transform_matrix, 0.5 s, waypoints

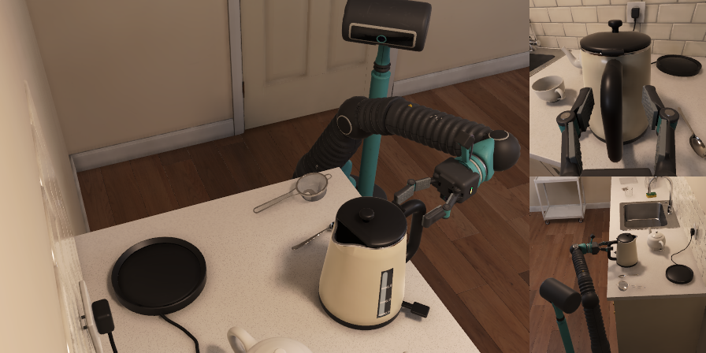R 517 369 1072, 86 -50 -9, -50 -87 1, 58. Camera 1349 449 1824, -69 -31 -65, -40 91 -1
matrix: 0.084 -0.497 0.864 0.517 -0.041 -0.868 -0.496 0.369 0.996 0.006 -0.093 1.072; gripper: 0.058

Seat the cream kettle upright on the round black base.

matrix: 0.074 -0.523 0.849 0.528 -0.043 -0.852 -0.521 0.364 0.996 0.002 -0.086 1.060
